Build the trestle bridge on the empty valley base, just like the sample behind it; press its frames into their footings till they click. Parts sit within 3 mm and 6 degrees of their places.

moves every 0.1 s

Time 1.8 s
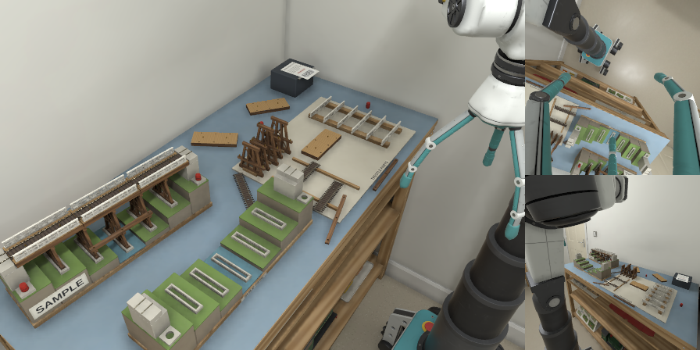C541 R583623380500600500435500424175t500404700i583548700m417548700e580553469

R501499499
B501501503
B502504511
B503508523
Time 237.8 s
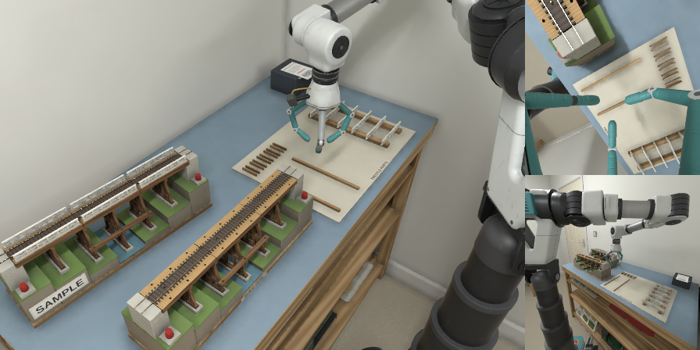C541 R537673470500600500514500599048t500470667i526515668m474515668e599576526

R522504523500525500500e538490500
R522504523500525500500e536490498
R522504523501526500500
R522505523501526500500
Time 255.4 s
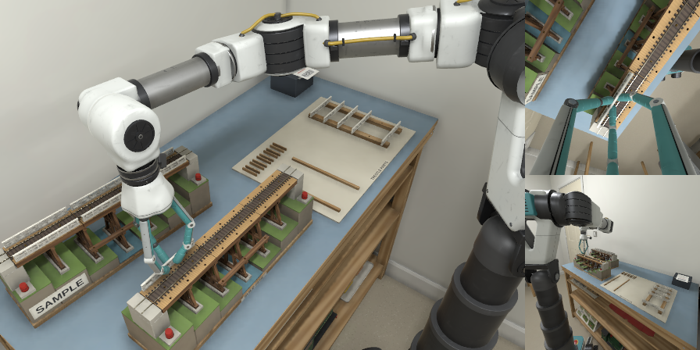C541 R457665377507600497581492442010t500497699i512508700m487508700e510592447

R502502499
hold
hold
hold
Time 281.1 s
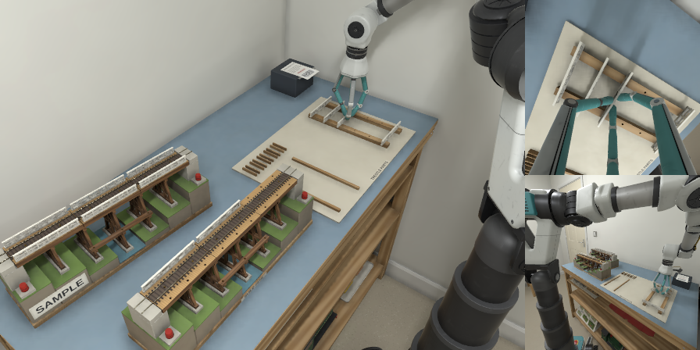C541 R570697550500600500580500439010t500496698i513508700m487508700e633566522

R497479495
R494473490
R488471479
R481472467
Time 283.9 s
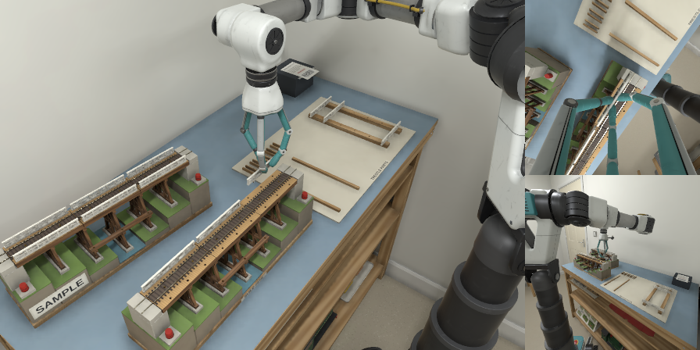C541 R502658438504600497579495439010t500496698i512508700m487507700e553590511

R488507475
R494509486
R498508494
hold
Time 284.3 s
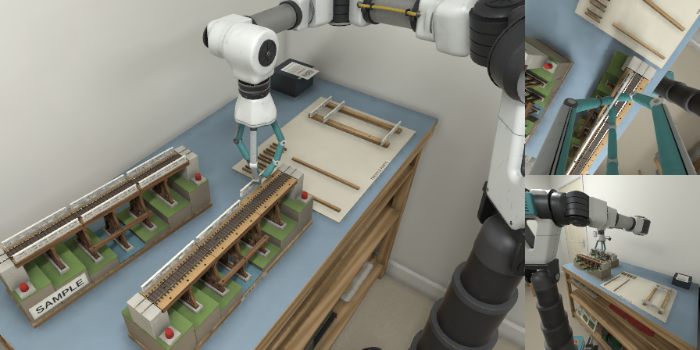C541 R499661433504600497579495439010t500496698i512508700m487507700e548592507

hold
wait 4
R502499499
R503499499
hold
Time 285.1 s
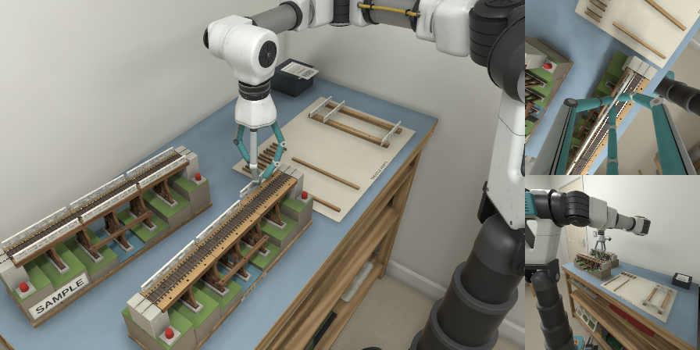C541 R499661433504600497579495439010t500496698i512508700m487507700e548592507

hold
hold
hold
R501501499499499499500
R501503499498498498500
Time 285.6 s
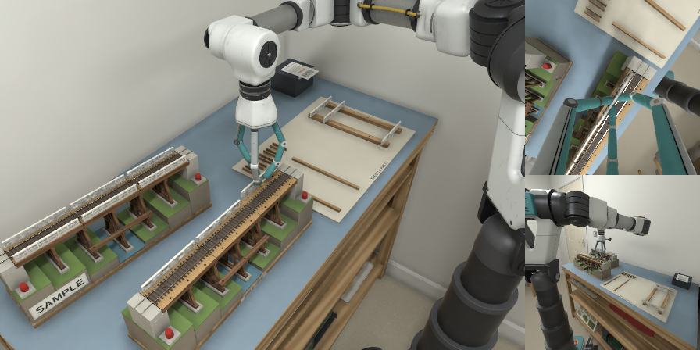C541 R499662433504600497579495439010t500496698i512508700m487507700e548592507

R501504499497498498500
R502503499498498499500
R502502499
R501501499
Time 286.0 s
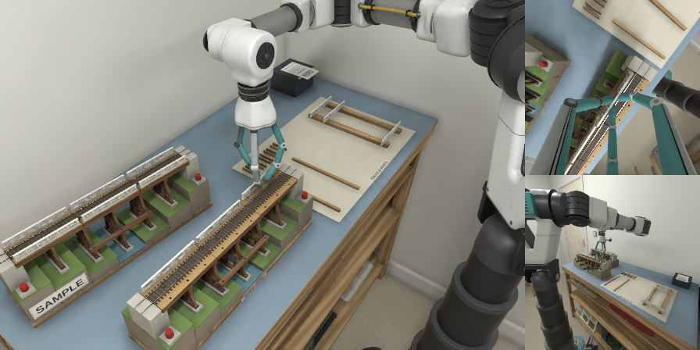C541 R500663433506600494580492441010t500496698i512508700m487507700e549593508

R501501499
R501502499
R501503499
R501504499
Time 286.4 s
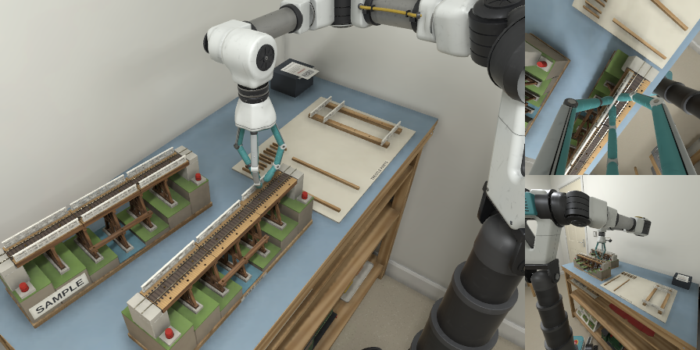C541 R500664433505600494580492441010t500496698i512508700m487507700e549593508

R501504499
hold
R502501499
hold
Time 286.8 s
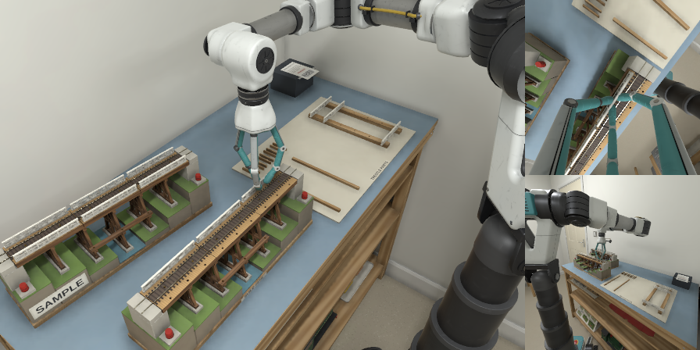C541 R500665433506600494580492441010t500496698i512508700m487507700e549594507

hold
R501499499
hold
hold
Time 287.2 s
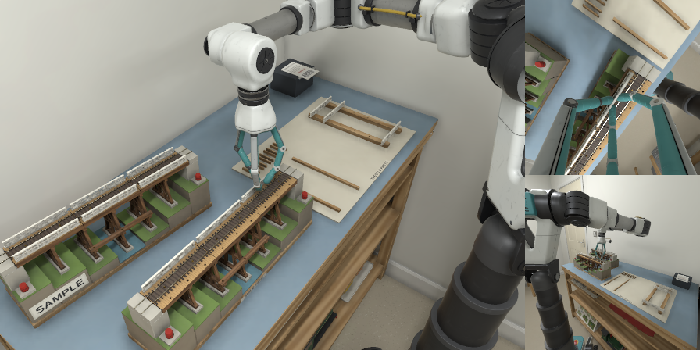C541 R500665433505600494580492441010t500496698i512508700m487507700e549594508

Rt500496500i503502499m497502499
Rt500497499
Rt500497499i503502499
Rt500496500i505503500m495503500
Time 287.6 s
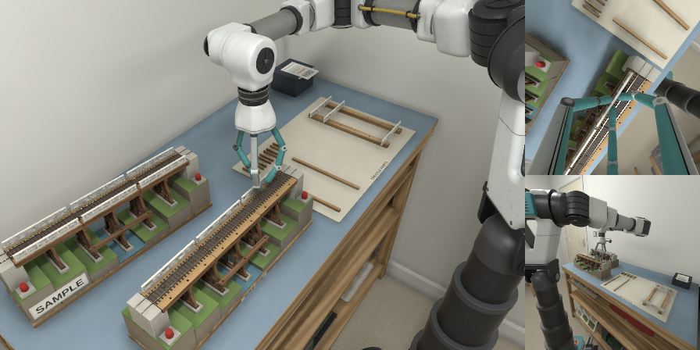C541 R500665433506600494580492441017t500492698i515510699m484509699e549594507

Rt500493502i506503501m495503501
Rt500495502i506503501m495503501
Ri506503501m495503500
Ri505502500m495503500
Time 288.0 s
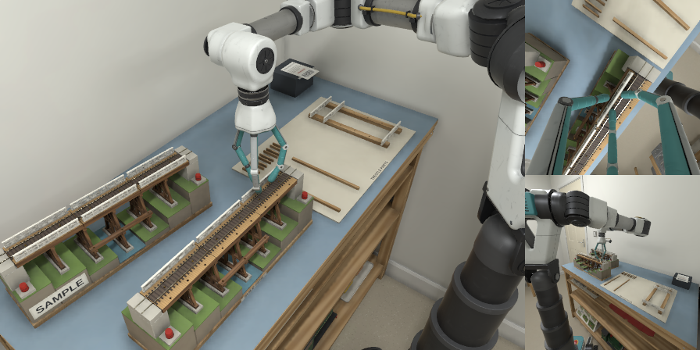C541 R500665433506600494580492441031t500487700i523513700m478513700e549594507

hold
Rm498501500
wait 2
R502491500
R503484502
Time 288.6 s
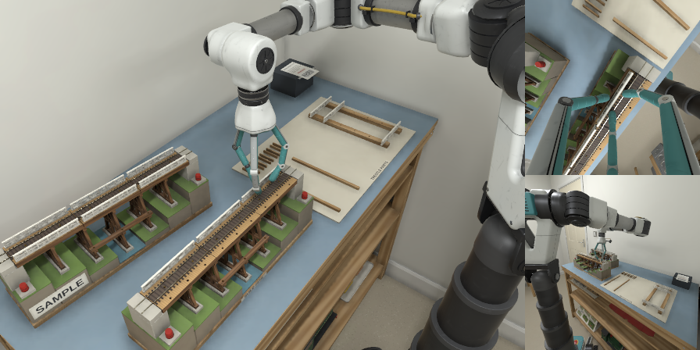C541 R500665433506600494580492441035t500487700i525514699m475514700e549594508

R508480513
R514481525
R521487540
R527492551
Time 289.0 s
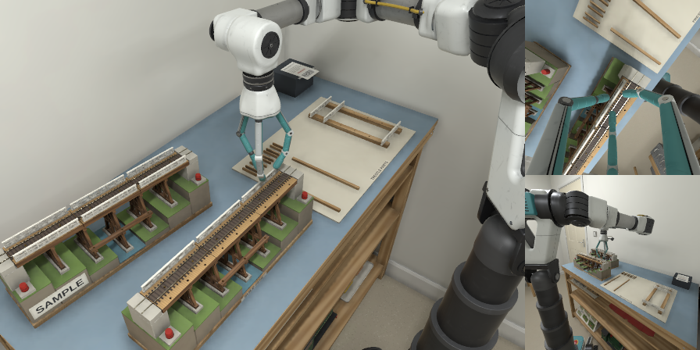C541 R503659439505600495580493441035t500487700i525514699m475514700e555591512

R531499559501500501500
R533504563
R534509565
R534513565501501500500
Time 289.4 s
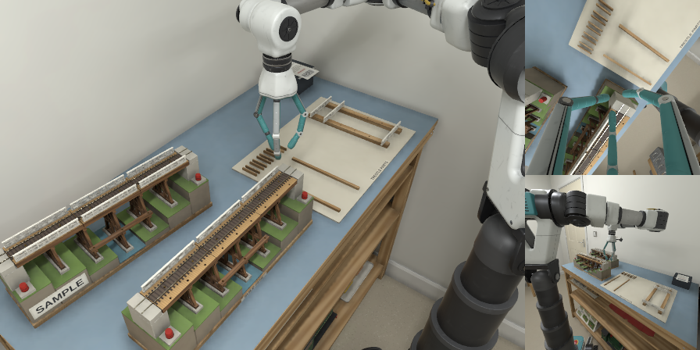C541 R512660459504600495580494441035t500487700i525514699m475514700e575584522

R534516565502501501500
R533517565
R533517565e562473508
R533517565e559475504
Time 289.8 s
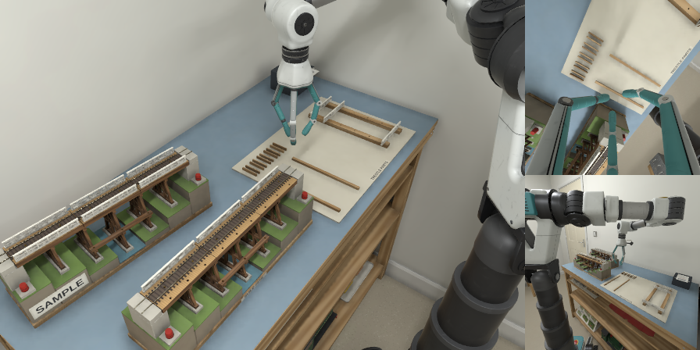C541 R522666480503600496580495440035t500487700i525514699m475514700e595576526

R534518564501500501500
R534518564
R534518564502501501500
R533518565502501501500
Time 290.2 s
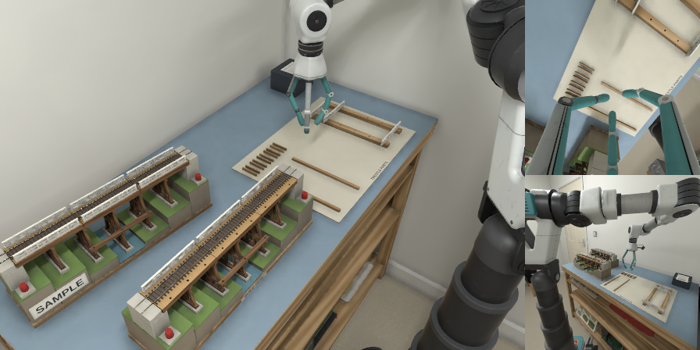C541 R533672501503600497580496440035t500487700i525514699m475514700e611568526

R533518565e534486495
R533518565502500502500
R533518565
R534518565
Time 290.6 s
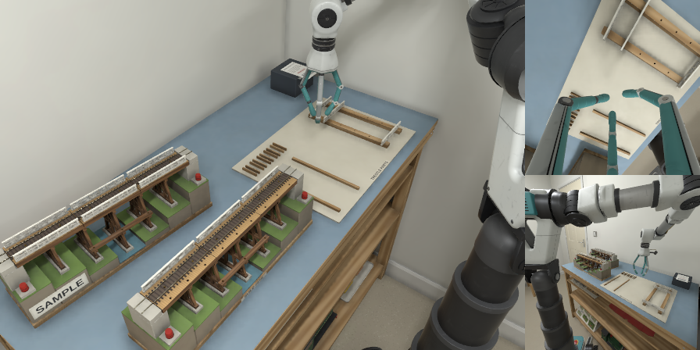C541 R543678522501600498580498440035t500487700i525514699m475514700e621564524

R534518565
R533518564502501501500e511503498
R530517560e509507499
R528516555
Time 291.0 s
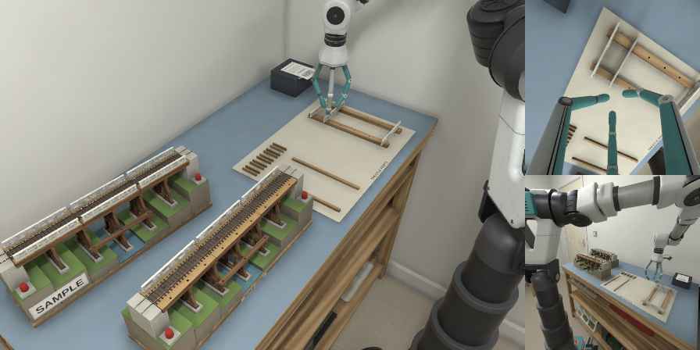C541 R553685542501600499579499439035t500487700i525514699m475514700e626563523

R524515546
R519515536
R512515523
R507513513
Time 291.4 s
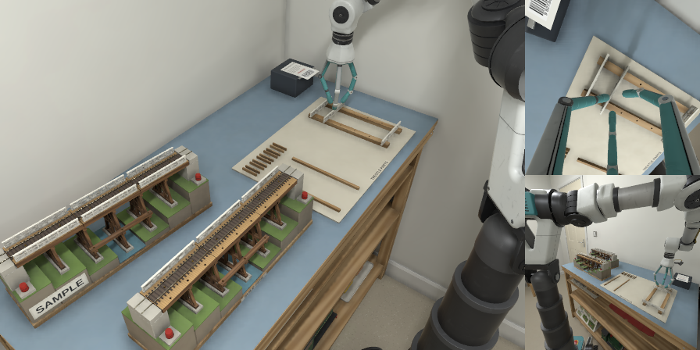C541 R560690556500600500579499439035t500487700i525514699m475514700e627565523

R503509505
hold
hold
R500500498
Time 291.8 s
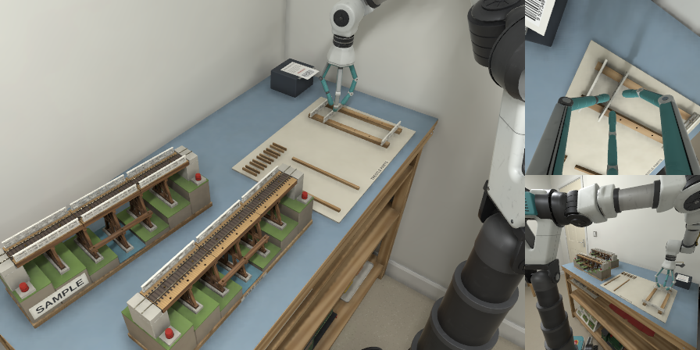C541 R561693557500600500579500439035t500487700i525514699m475514700e626566524

hold
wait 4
R499498498
hold
hold
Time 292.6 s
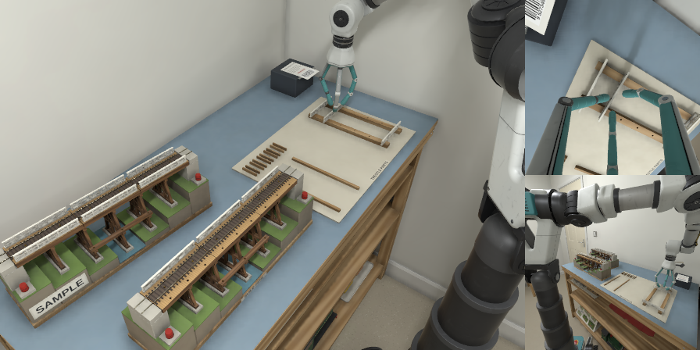C541 R560693557500600500579500439035t500487700i525514699m475514700e625566524

hold
R500499498
R499501498
R498503497
R497505497500499501500
R498506498
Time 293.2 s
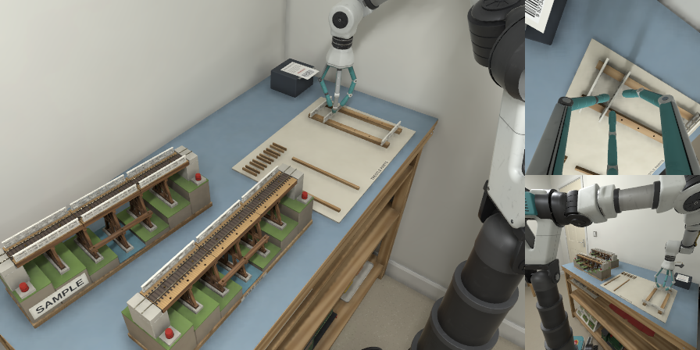C541 R560694557500600500579500439035t500487700i525514699m475514700e625567524

R499506499
R500506499
R500506499
R500506498
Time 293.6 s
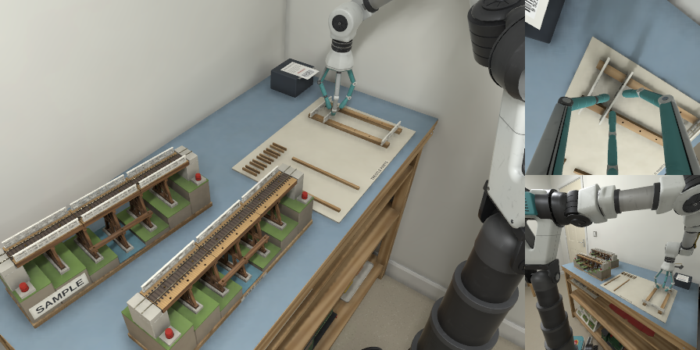C541 R559696557499600500580500440035t500487700i525514699m475514700e624567524

R500505498
hold
hold
hold
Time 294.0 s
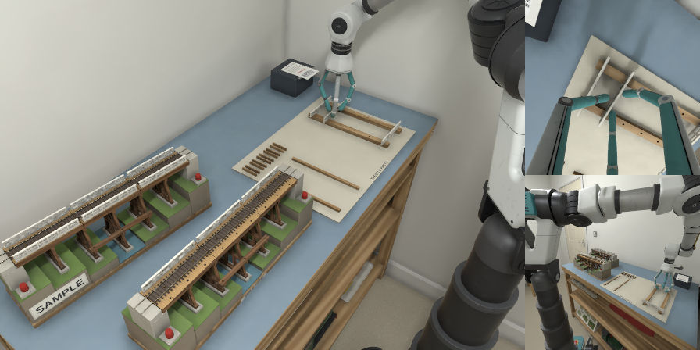C541 R559698557499600500580500440035t500487700i525514699m475514700e623568524

Rt500502500i498499500m502499500
Rt500506499i496498501m504498501
Rt500506499
Rt500506499i496498501m505497500
Rt500506499i495497500m506497499
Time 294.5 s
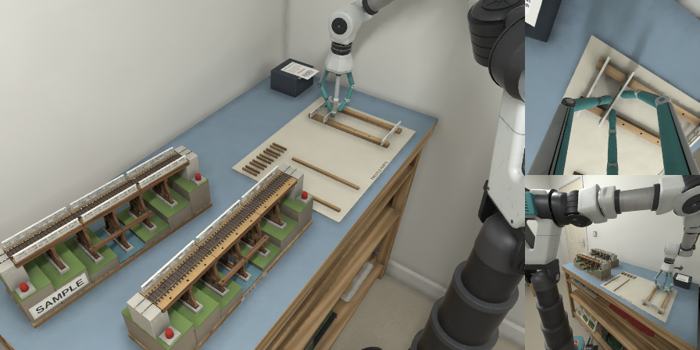C541 R559698557499600500580500440024t500493699i521512700m479512701e623568524

Rt500505499i494497499m506497499
Ri494497499m505497499
Rt500504499i494496499m505496500
Rt500506498i495496499m504495500
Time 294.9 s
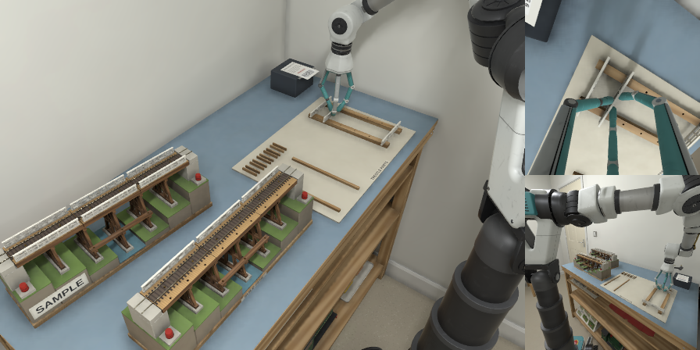C541 R559698557499600500580500440014t500496698i515510700m485510700e623568524

Rt500508498i495495499m504495500
Rt500508497i496493499m504493499
Ri496492499m504492498
Ri497491498m502492498
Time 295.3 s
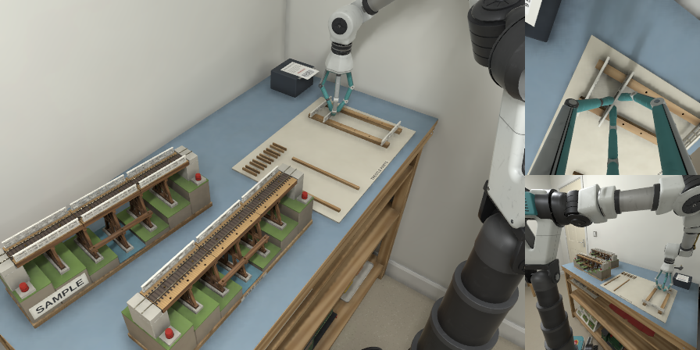C541 R559698557499600500580500440011t500497698i513509700m487509701e623568524

hold
hold
R500493499
R500487498
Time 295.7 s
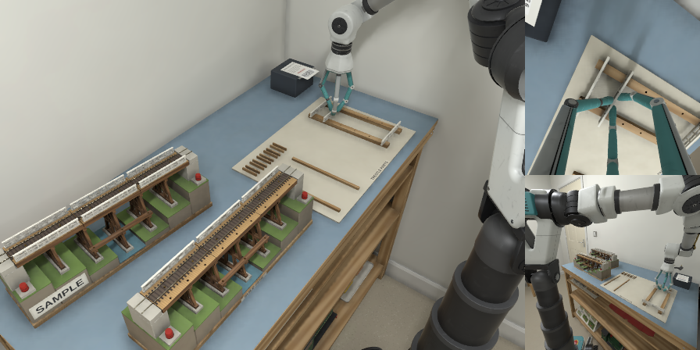C541 R560697557500600500580500440011t500497699i513508700m487508700e623568524

R498478495e508497498
R495473488e507495498
R489471476e506494498
R484473464e501494499
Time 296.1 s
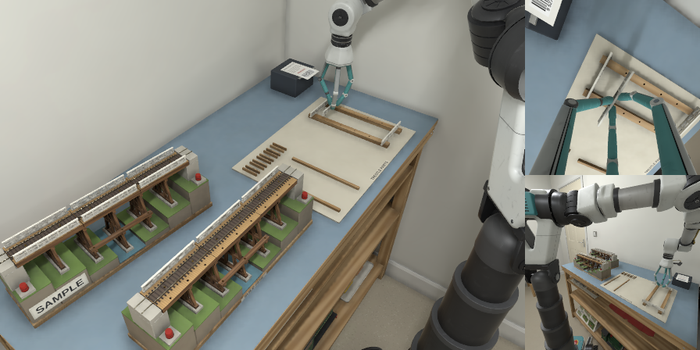C541 R557690553499600500580501440011t500496699i513508700m487508700e626565523

R477475451e496494500
R473478443e492496501
R470479437500500499500e489498502
R469480435e485504504
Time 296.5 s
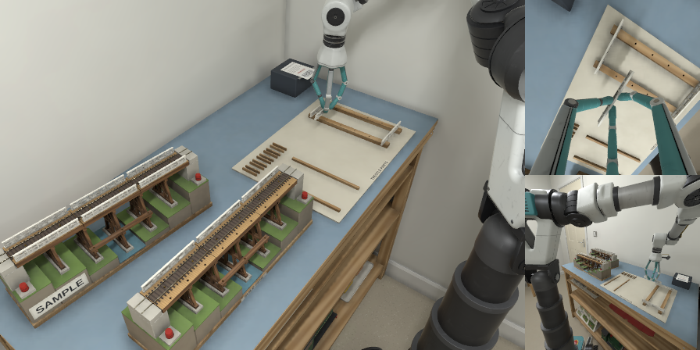C541 R549683536499600500580501440011t500496699i513508700m487508700e626563523

R469480435499500499500
R469480435
R469480435
R469480435499500499500
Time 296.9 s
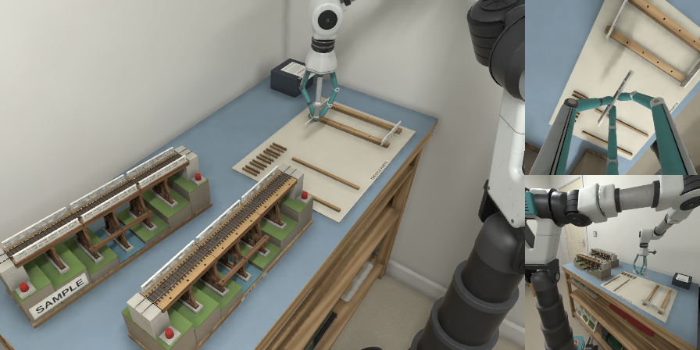C541 R539677515500600500580500440011t500496699i513508700m487508700e620564524

R469480435
R469480434
R469480435
R469480435499500499500
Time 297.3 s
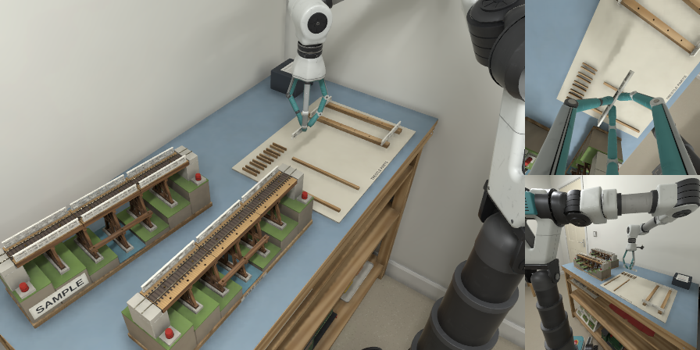C541 R529671495501600499580499440011t500496699i513508700m487508700e608569526

R469480435
R469480434
R469480434
R469480435
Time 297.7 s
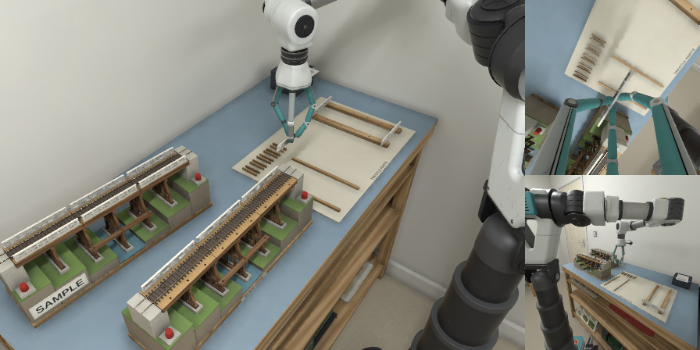C541 R518665475502600499580498440011t500496699i513508700m487508700e592577526

R470479435
R470480435
R470481434499500499500e436519477
R470482434e436517472
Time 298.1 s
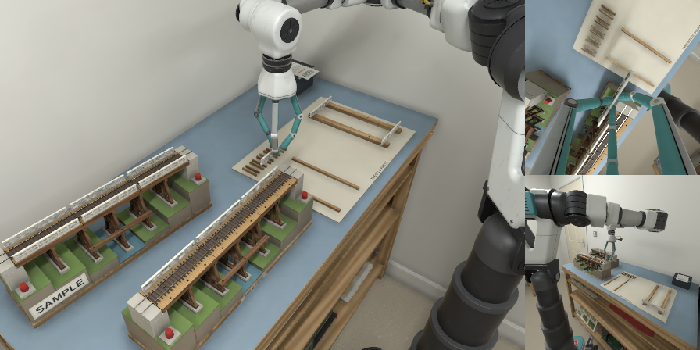C541 R508659455502600498580497440011t500496699i513508700m487508700e571586520

R469485434e436515467
R470487434e438513463
R469491433
R469494433
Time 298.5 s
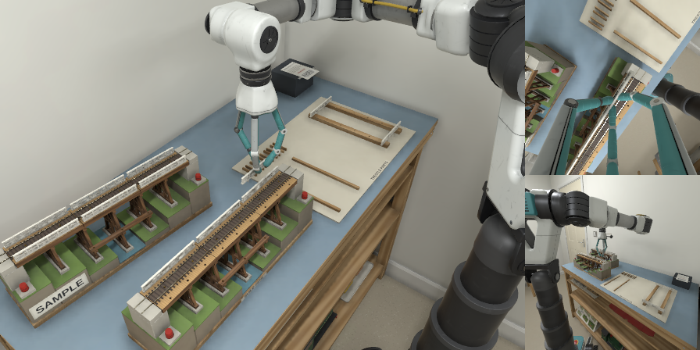C541 R498656434503600498580496440011t500496699i513508700m487508700e550590509

R469496433
R469498433
R470500433499500500500
R469501433
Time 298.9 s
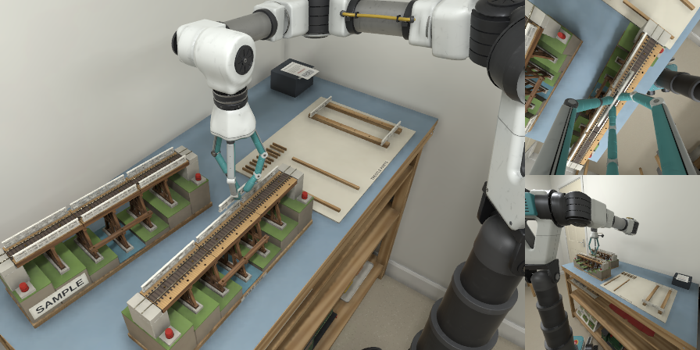C541 R488655413504600498580496440011t500496699i513508700m487508700e532593492

R469502433
R469502433
R470503433
R470503434
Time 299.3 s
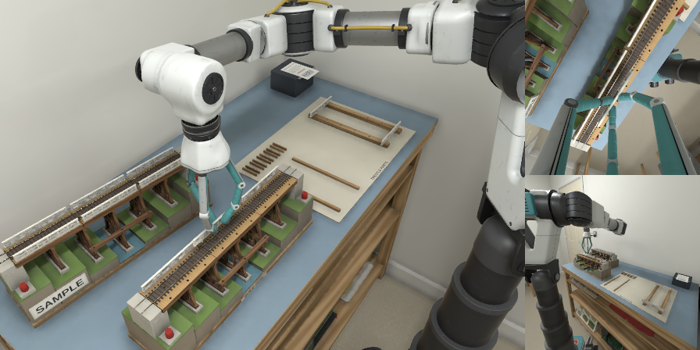C541 R477657392504600497580495440011t500496699i513508700m487508700e519595473

R472503438
R475503444
R479504453
R483506462
